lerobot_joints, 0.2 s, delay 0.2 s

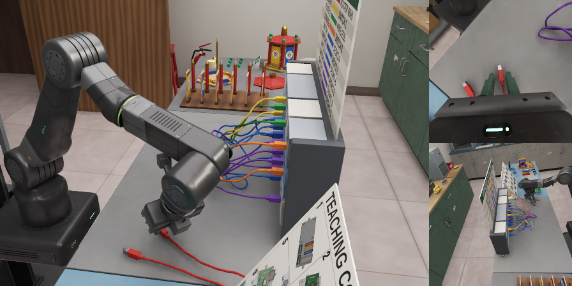R joints 26 45 57 13 109 -156, 498 -228 30, -36 42 -83, 76 65 0, 25. Torso joints 253. Base. Camera 699 -855 591, -13 87 -48, 99 14 0
{"j1.pos": 25.8, "j2.pos": 44.6, "j3.pos": 57.1, "j4.pos": 13.4, "j5.pos": 109.1, "j6.pos": -155.8, "grip.pos": 23, "t1.pos": 253.1, "forward.pos": 0.0, "left.pos": 0.0, "turn_left.pos": 0.0}

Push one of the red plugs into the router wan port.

{"j1.pos": 25.4, "j2.pos": 45.3, "j3.pos": 58.3, "j4.pos": 12.6, "j5.pos": 107.7, "j6.pos": -157.8, "grip.pos": 0, "t1.pos": 253.2, "forward.pos": 0.2, "left.pos": 0.0, "turn_left.pos": 0.0}
